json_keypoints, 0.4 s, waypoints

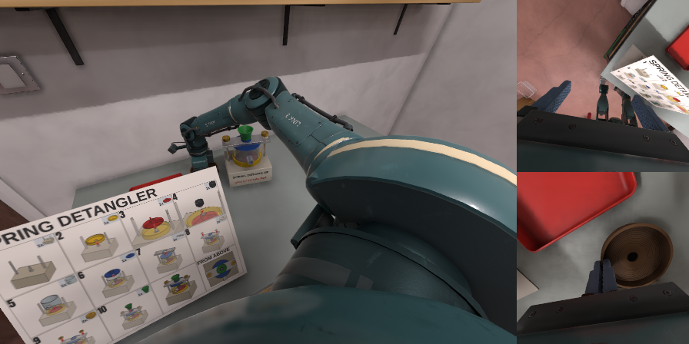R 581 -360 44, 1 0 -100, 79 -62 0, 3. L 464 230 390, 0 0 -100, 0 -100 0, 110. Base. Head -51 41. Camera 82 -65 552, 47 -58 -66, -78 -63 0
{"right": {"points": [580.3, -360.7, 163.5, 572.0, -353.0, 43.5, 590.4, -367.4, 43.6]}, "left": {"points": [464.0, 230.1, 509.6, 463.9, 165.0, 389.7, 463.9, 295.0, 389.6]}, "base": [0.0, 0.0, 0.000], "head": [-0.893, 0.724]}

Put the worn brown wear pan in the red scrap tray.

{"right": {"points": [582.0, -318.3, 213.1, 574.3, -312.6, 93.1, 591.6, -322.6, 93.2]}, "left": {"points": [463.6, 229.9, 509.8, 463.6, 164.9, 389.8, 463.6, 294.9, 389.8]}, "base": [-0.2, -0.1, 0.000], "head": [-0.890, 0.722]}
